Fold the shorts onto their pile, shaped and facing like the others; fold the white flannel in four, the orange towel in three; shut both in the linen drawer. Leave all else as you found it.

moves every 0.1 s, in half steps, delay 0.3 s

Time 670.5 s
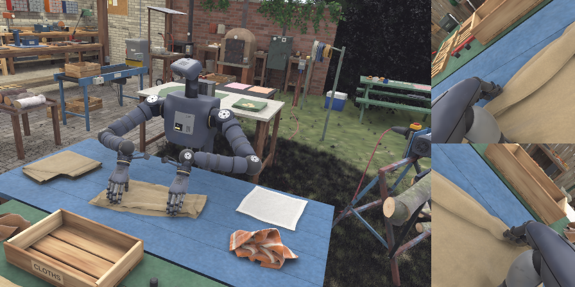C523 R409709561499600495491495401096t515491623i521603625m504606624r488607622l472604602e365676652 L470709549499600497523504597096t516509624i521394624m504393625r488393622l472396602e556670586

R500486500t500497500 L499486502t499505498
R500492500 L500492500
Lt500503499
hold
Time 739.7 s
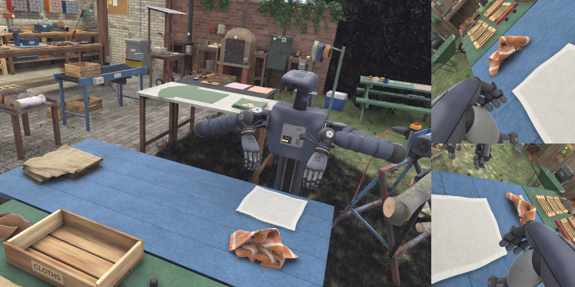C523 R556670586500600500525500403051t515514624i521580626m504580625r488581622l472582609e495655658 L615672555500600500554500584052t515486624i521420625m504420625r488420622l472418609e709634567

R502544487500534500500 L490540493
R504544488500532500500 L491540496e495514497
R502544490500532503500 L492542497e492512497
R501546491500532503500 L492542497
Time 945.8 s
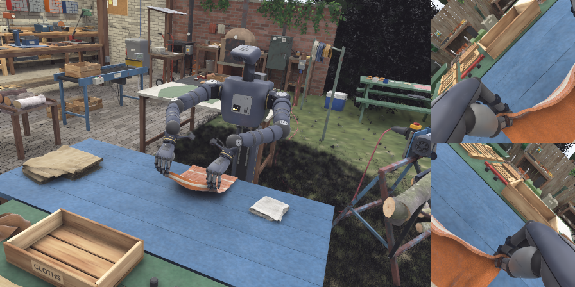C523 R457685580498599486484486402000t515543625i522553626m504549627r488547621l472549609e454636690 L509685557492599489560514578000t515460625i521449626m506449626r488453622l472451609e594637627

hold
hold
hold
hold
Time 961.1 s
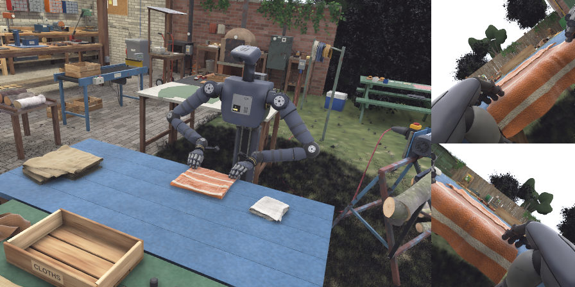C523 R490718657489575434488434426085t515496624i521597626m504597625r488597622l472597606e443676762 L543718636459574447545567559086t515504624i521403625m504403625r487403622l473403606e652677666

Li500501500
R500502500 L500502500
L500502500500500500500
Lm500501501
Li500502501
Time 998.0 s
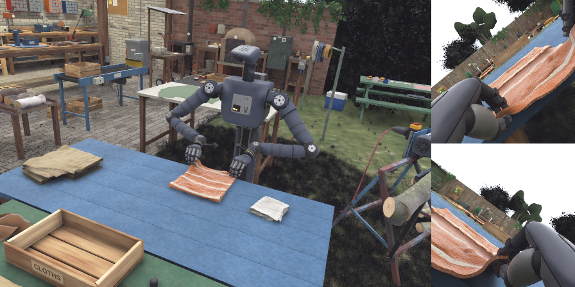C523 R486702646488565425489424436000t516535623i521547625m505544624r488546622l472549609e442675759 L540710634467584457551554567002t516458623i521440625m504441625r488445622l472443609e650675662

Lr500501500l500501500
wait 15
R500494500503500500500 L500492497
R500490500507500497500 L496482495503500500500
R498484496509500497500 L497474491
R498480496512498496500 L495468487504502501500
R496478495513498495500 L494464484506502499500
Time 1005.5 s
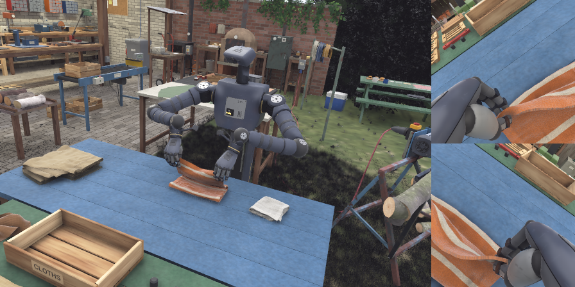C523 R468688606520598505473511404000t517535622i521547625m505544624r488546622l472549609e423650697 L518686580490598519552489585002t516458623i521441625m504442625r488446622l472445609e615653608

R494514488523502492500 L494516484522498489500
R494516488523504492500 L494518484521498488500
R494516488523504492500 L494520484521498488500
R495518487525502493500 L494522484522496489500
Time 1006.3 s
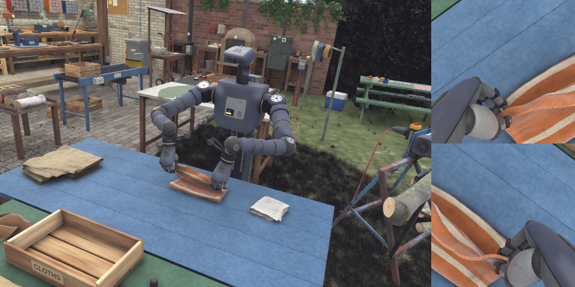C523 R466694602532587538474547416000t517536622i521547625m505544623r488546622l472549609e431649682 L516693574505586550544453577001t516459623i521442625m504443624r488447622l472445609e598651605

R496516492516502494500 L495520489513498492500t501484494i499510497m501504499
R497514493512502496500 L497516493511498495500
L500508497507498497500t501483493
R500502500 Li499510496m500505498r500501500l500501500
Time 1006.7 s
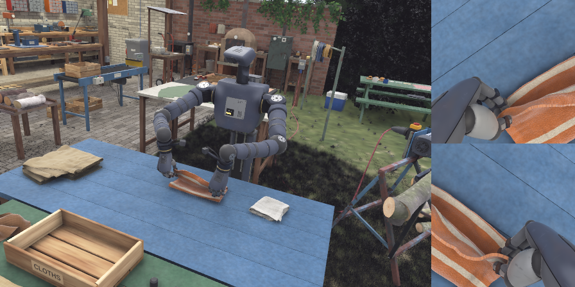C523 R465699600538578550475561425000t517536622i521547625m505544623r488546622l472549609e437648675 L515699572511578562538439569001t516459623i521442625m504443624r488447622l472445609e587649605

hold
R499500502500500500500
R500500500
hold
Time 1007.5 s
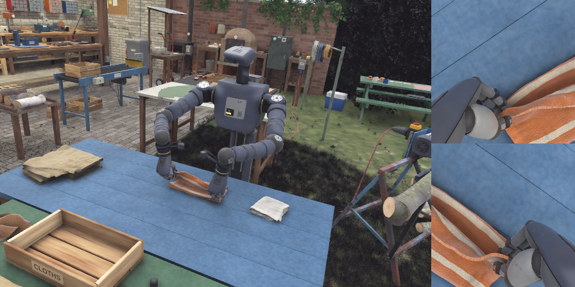C523 R465700600540575553475564427000t517536622i521547625m505544623r488546622l472549609e440648672 L515700571511575565537436567001t516459624i521442625m504443624r488448622l472446609e582649605

R507476522492500501500 L512474525491500503500e545498495
R509476526492500501500 L515472527489502505500
R511476527491500503500 L514472529491502506500
R512476525489500505500 L514472529491500506500
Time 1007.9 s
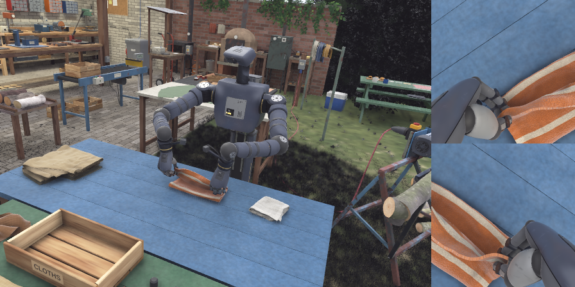C523 R465697602538578550474560425000t517536622i521547625m505544623r488546622l472549609e436648675 L516696574510578562538439570001t516459623i521442625m504443624r488448622l472446609e589650605

R512478525489500502500 L515474530492500504500
R512480528492500501500 L514476532492500504500
R513482534493500503500 L515478535492500504500
R515482537493498503500 L517478539495500504500
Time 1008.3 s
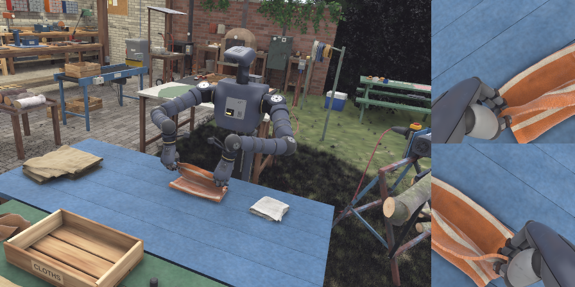C523 R467692607536582544473554420000t517536622i521547625m505544623r488546622l472549609e430647682 L519691580507583556540447574001t516459623i521442625m504443625r488448622l472446609e599650605

R519482540494498501500 L519478543496500502500
R517482541494500501500 L519478543496500502500
R517484539496500502500 L519480540496500502500
R515486535496500502500 L516484536496502502500
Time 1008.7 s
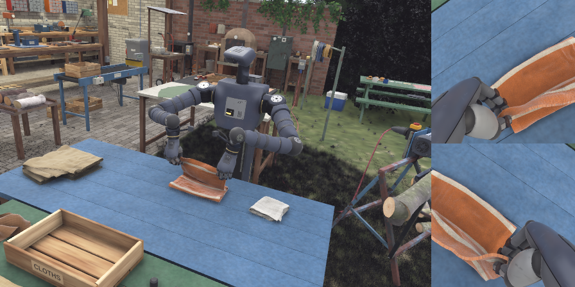C523 R470688614535586538472548417000t517536622i521548625m505544623r488546622l472549609e426648688 L522686587504586551542452577001t516458623i521442625m504443625r488448622l472446609e606650605

R510492524 L510490524
R506498512 L506498512
R500514497508500496500 L498516499507500497500
R493530485516500494500 L493534485515500493500
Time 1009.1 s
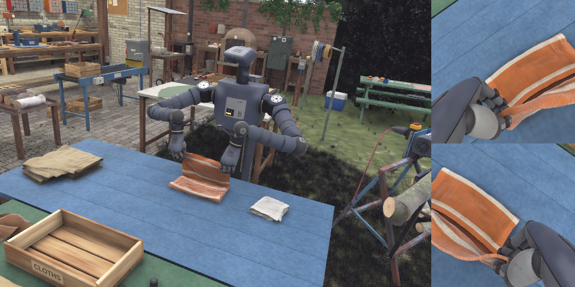C523 R474685622533588535472544415000t517536622i521548625m505544623r488546622l472549609e423647694 L526682596503588547543456579001t516458623i521442625m504443625r488448622l472446609e612650607

R489534478519500494500 L489538478517500490500
R489528473516500494500 L488534472516500491500
R486520471513500495500e517496468 L486526471513500492500
R486516468512500496500 L486522468512500494500
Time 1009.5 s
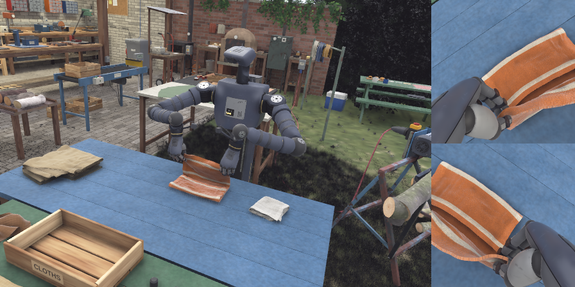C523 R474687623535585539473549418000t517536622i521548625m505544623r488546622l472549609e424648693 L526685597505586552542451577001t516458623i521442625m504443625r488448622l472446609e611651607

R487516466512500496500 L485520465512500494500
R487518466512500496500 L485522465512500494500
R486520468511500498500 L486524468509500494500t502479491i499513496m500506498
R486520471508500499500 L486524471506500495500t502483493i500511496m500504498
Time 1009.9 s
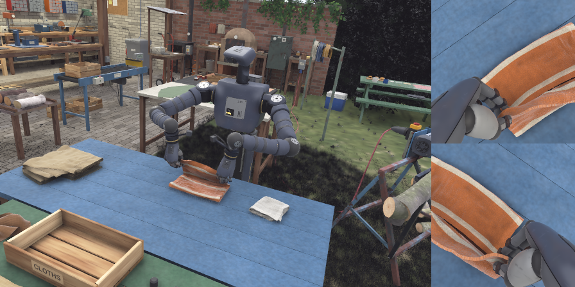C523 R471692616539578549475561424000t517536622i521547625m505544623r488546622l472549609e428648686 L523691589510578562538440570001t516459623i521442625m504443624r488448622l472446609e603652606

R488520475507500497500 L489524473505500496500
R490520479507500497500 L490522476504500498500
R493518483 L491518482504500498500
R495514487503500500500 L495514487504498498500
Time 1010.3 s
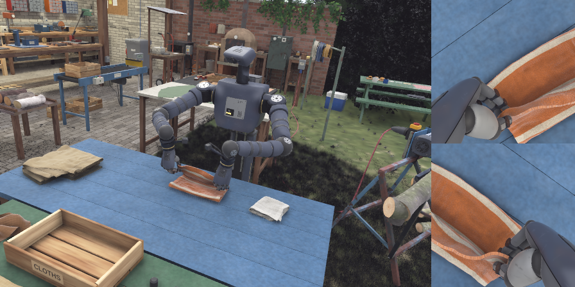C523 R468697609541573555477567430000t517536622i521547625m505544623r488546622l472549609e434648679 L520696583514573567536433565001t516459624i521443625m504443625r488448622l472446609e594651605

L497508493
hold
hold
hold
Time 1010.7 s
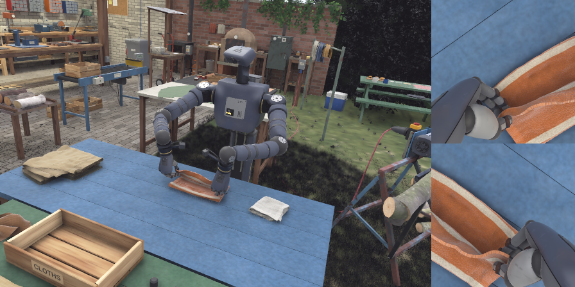C523 R467700606542570558478570432000t517536622i521548625m505544623r488546622l472549609e438649674 L519700579514570570535431563001t516459624i522443625m504443624r488448622l472446609e588651605

hold
hold
R500500500
R498502496 L500500497
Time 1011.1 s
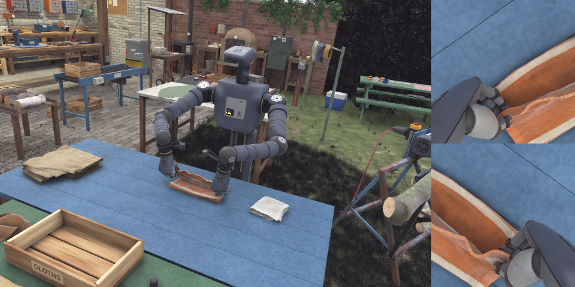C523 R467700606542570558478570432000t517536622i521548625m505544623r488546622l472549609e438649674 L519700579514571569534431563001t516459624i522443625m504443624r488448622l472446609e588651605

R496502492503500500500 L496502492504502498500
R495504487506500499500 L493504485505502496500
R493504485508500499500 L493506485505500496500
R493504485508500499500 L493506485505500496500
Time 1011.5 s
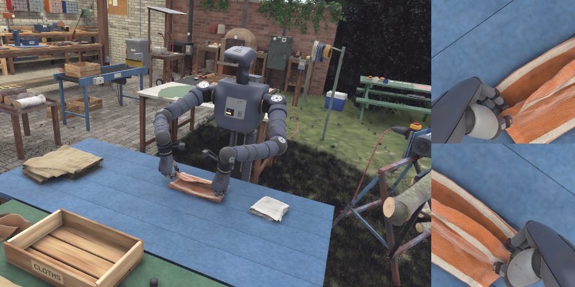C523 R467700605542570558478570432000t517536622i521548625m505544623r488546622l472549609e438649674 L519700579514570570534430563001t516459624i522443625m504443624r488448622l472446609e587651605

R493504485506500499500 L495504487504500498500
R495504489503500500500 L495502489504500498500
hold
hold
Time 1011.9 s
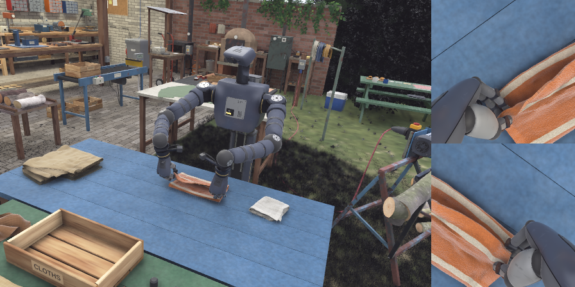C523 R465701603543567561478573435000t517536622i521548625m505544623r488546622l472549609e443647669 L517701576517567572533427560001t516459624i522443625m504443624r488448622l472446609e580649606

R500500500
hold
hold
hold
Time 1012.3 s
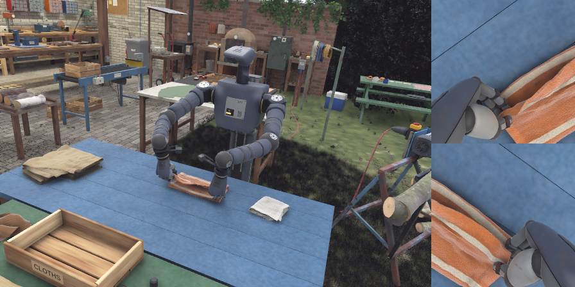C523 R465701601543566562479574436000t517536622i521548625m505544623r488546622l472549609e445647667 L517701575517565574532426559001t516459624i522443625m504443624r488448622l472446609e577647606

hold
R500498503
hold
hold
hold
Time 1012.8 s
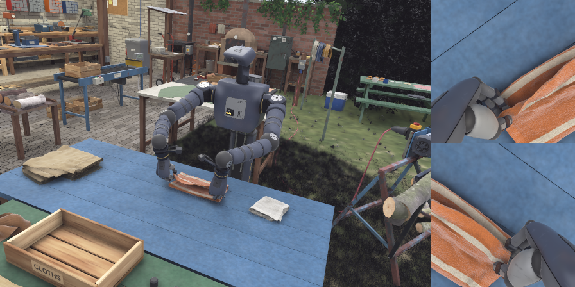C523 R465702601543566562479574436000t517536622i521548625m505544623r488546622l472549609e445647667 L517701575517566574532426559001t516459624i522443625m504443624r488448622l472446609e577647606

Rt503533483i497479489m501494496r500502500l500501500 L500498497t501484494i499509497m500503499r500499500l500499500
R498498499t501517493i499495497m499506500r499511501l498509502 Lt500497498i499500499m500496500r499491501l499492501
Rt499494500i500517501m499524502r499521501l498520502 Lt499515501i499487501m500486501r500485500l499485501
R500498497t499481502i500524501m499531503r499524501l500526500 L500498500t499523501i499482500m500485500r500481500l500481500
R501498498t499477502i499527499m501523501r501520500 L498498499t499525501i500482500m500485501r501487499
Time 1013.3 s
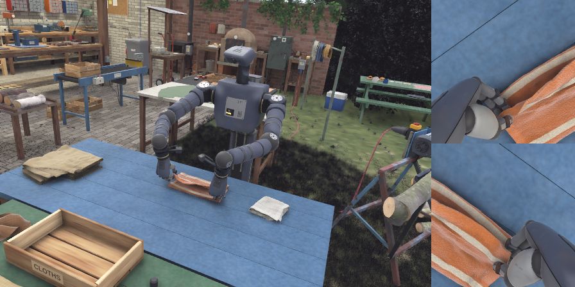C523 R465701601543566562479574436000t516536622i521548625m503543623r488547622l472549609e445647667 L517701574517566574532426559001t516459624i522443625m504443625r488447622l472445609e577647606

R501496498t499483502i500517499m501514500r501512499 L498498499t500514500i500491500r500489500l501490499
Rt500494501i500507500l501505499 L498498499t500505500r500494500l501494499
R498498499
Rt500501500 L498498499i500501500
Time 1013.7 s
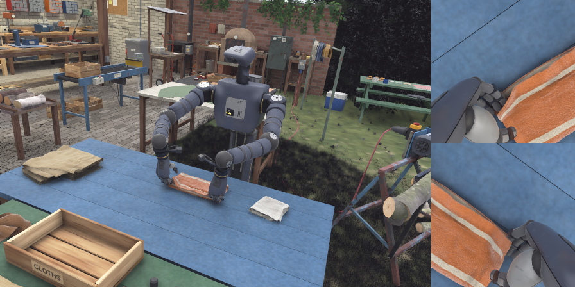C523 R465701601543566562479574436039t515519624i521574625m503572625r487573623l471575610e445646666 L517701574517566574532426559041t515481625i521424625m504426625r488428622l472426610e576647606

R498498499i500499500
L501498498
R498498499 L501498498
hold
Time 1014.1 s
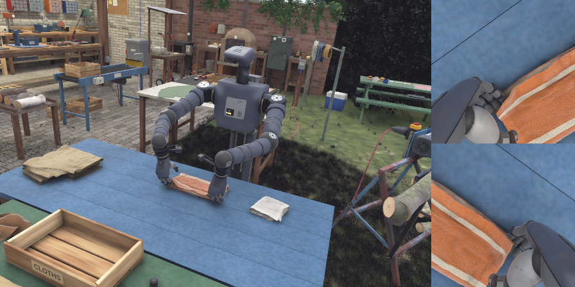C523 R464700600543566562479574436045t515517625i521577626m504576625r488577622l472579609e445646666 L516701574517566574532426559045t515483625i521423626m504424626r488423622l472421609e576646606

R501498498 L498498499
R500498497 L498498499
L498498499
hold
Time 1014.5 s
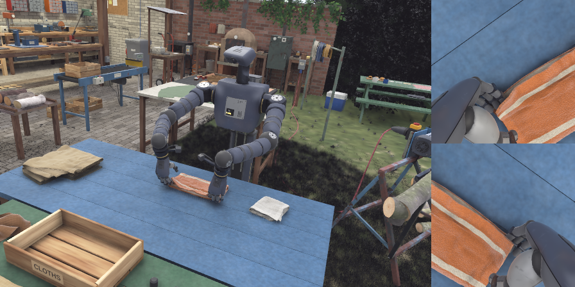C523 R464700600543566562479574436044t515517624i521576626m504577625r488577622l472579609e445646666 L516700573517566574532426559045t515483625i521424626m504424626r488423622l472421609e575646606

hold
hold
R498498499 L501498498499500502500
R495498497497500500500 L501500496496500502500
R492500494493500503500 L501500491495500504500
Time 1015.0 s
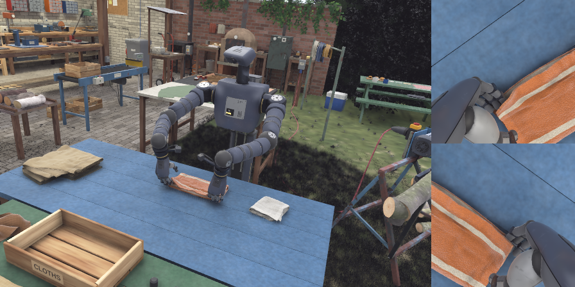C523 R464700600543566562479574436044t515517624i521576626m504577625r488577622l472579609e446645666 L516700573517566574532426559045t515483625i521424626m504424626r488423622l472421609e575646606

R489500492493500503500 L502500490493500503500
R488500489492500501500 L501500488492500504500
R488498489491500503500 L501500488491500506500
R487500491489500505500 L502500487491498506500
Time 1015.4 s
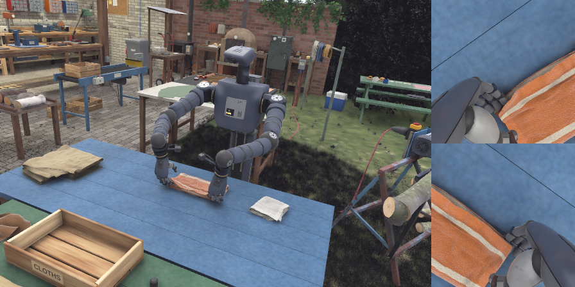C523 R463700599542568560478572434044t515517624i521576626m504577625r488577622l472579609e445645666 L516700572516568572534428561045t515483625i521424626m504424626r488423622l472421609e576646606

R488500489491500503500 L502498487491498506500
R490500490491500503500 L501498488492500504500
R490500490492500501500 L501500488492500504500
R492500494494500501500 L501500491495500504500
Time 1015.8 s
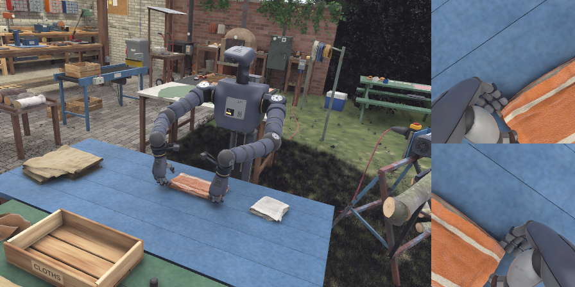C523 R460700596540573555476567429044t515517624i521576626m504577625r488577622l472579609e444645667 L516700569513573567536433566045t515483625i521424626m504424626r488423622l472421609e579647605

R493500495496500502500 L502500494496500502500
L500500497
hold
hold
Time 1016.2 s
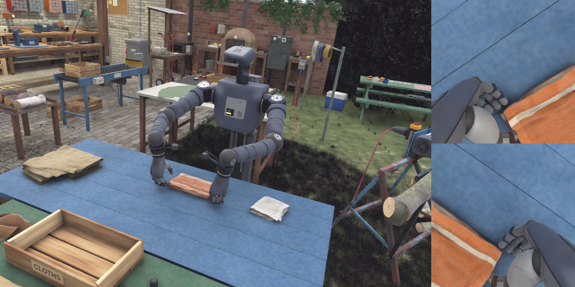C523 R458700594539576552476563426044t515517624i521576626m504577625r488577622l472579609e443645668 L516700567511576564537437569045t515483625i521424626m504424626r488423622l472421609e581647605

hold
R500492500494498501500t500505500i500494500m500495500r500494500l500495500 L500490500496502502500t500494500i500506500m500506500r500506500l500506500
R501482498489496505500 L500482500491504503500e523492494
R500474497487496508500t500505500i500494500l501495500 L500474500485506504500t500494500i500506500m500506500l500506500
R498470496484494509500t500504500m500496500r500497500l501497500 L498472499483506507500t500495499i500503499m500502499r500503500
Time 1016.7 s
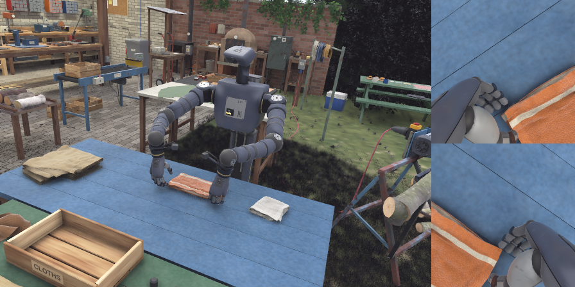C523 R458700594539577551475562426044t515517624i521576626m504577625r488577622l472579609e443645668 L516700566511577563537438569045t515483625i521424626m504424626r488423622l472421609e582647605

R499476494480492511500t501509499i500494499m500498500e475490519 L498476499480508508500t501484496i500508498m500505498
R499486492479490512500t500502500i500499500m500498500l500499500 L497486498478510507500t500499500i500501500m500501500
R500492493479490512500t501511498i500494499m500497500 L495492497478510507500i500499501
R501498491479490512500t499497500i500502500m500499500 L495498497477510508500i500496501
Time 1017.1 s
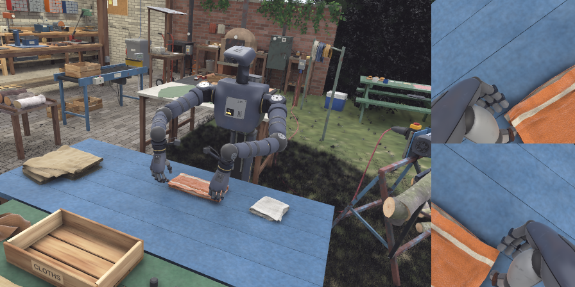C523 R457696593533583545475554419033t515522624i521570626m504571625r488571622l473573609e439644671 L516696566510583554542447573032t515477625i521430625m504430626r488429622l472428609e587646604

R502498490478490511500 L492500497477510508500
R506498487478490511500t499494501 L491500496477508508500
R509500487479492512500 L488500496475508507500
R510502485479492512500i500501500 L488500496475510507500
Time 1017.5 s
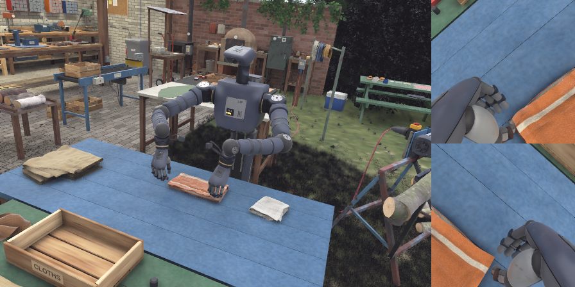C523 R457694591522592533477538410021t516530623i521565625m504568625r488570622l473572609e434644676 L515694564509592539551462578028t515475624i521432626m504431625r488430622l472428609e593647604

R510502485478490511500 L485502497477510508500
R511502484478490511500 L483502496478510507500
R511504484480492511500 L483502496478508507500
R511504484483492510500 L485504494481508506500
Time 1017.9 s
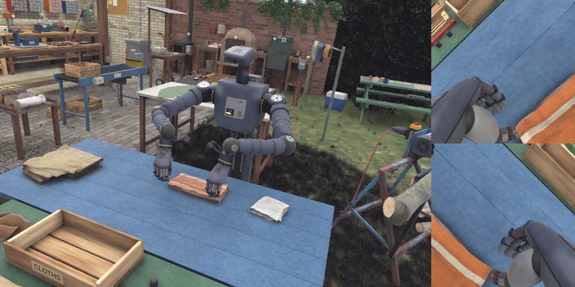C523 R458694587512598519481521404030t515524624i521569625m504569625r488570622l473572609e432646679 L513694563506598521558479579030t515475625i521431625m504431626r488430622l472428609e598649604

R511504488487494508500 L488506496485506504500
R510504490489496505500 L490502498489504505500
L494500498493502503500
R503500500497498500500
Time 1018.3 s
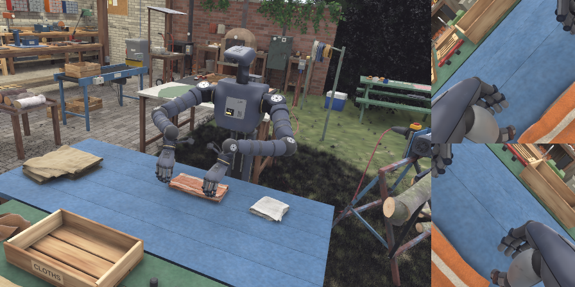C523 R460695583503600504487505401030t515524624i521569625m504569625r488570622l473572609e432648680 L509695561502600505563495577030t515475625i521431625m504431626r488430622l472428609e599651605

hold
hold
B499500500
B490500500
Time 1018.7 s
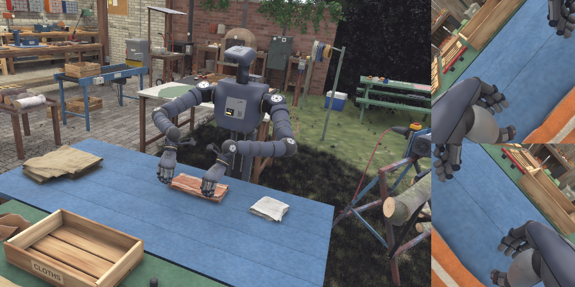C523 R461695582501600500488500401030t515524624i521569625m504569625r488570622l473572609e432649681 L507695560500600500565500576030t515475625i521431625m504431626r488430622l472428609e600652606

B476500500
B461500500
B453500500
B453500500
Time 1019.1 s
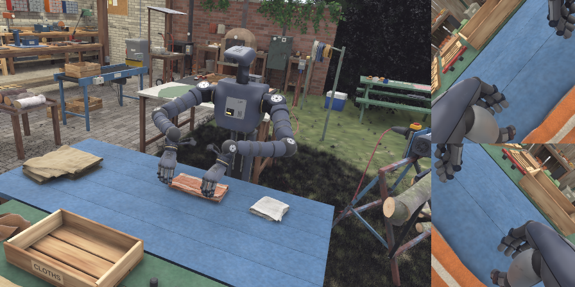C523 R462696582501600500489500401030t515524624i521569625m504569625r488570622l473572609e433649682 L508696561500600500565500576030t515475625i521431625m504431626r488430622l472428609e600652607

B461500500
B477500500
hold
hold
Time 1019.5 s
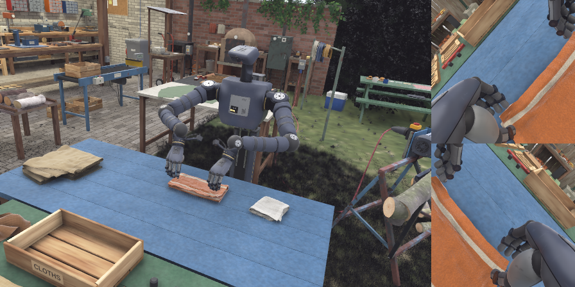C523 R468695597501600499489499401030t515524624i521569625m504569625r488570622l473572609e440649699 L515695576500600500565500576030t515475625i521431625m504431626r488430622l472428609e608652624

hold
hold
hold
hold
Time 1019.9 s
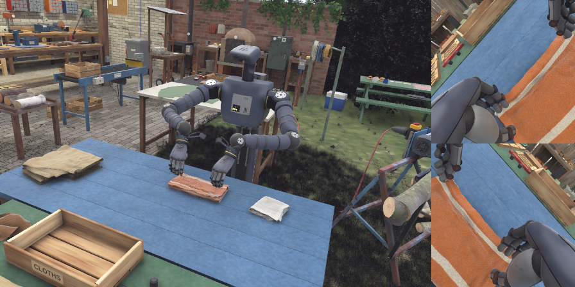C523 R472696604501600499489499401030t515524624i521569625m504569625r488570622l473572609e443649704 L518696583500600500565500576030t515475625i521431625m504431626r488430622l472428609e610652629

L498502499
R498502499
hold
hold
